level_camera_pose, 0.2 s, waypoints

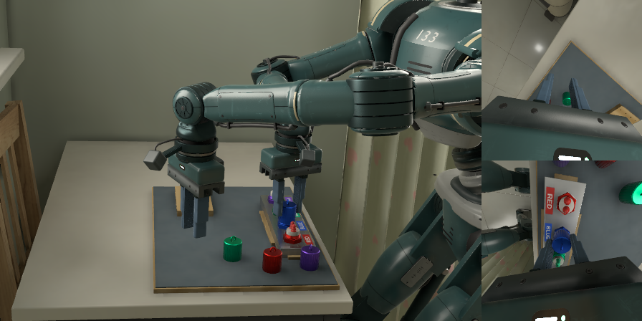R 118 551 1298, 0 100 1, -89 1 -46, 33. L -53 506 1097, 0 100 0, -52 0 85, 31. Base. Camera 622, 2 33 94, 100 -5 0
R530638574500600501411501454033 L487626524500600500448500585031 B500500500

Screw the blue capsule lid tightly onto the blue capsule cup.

R530638574500600500414500449048
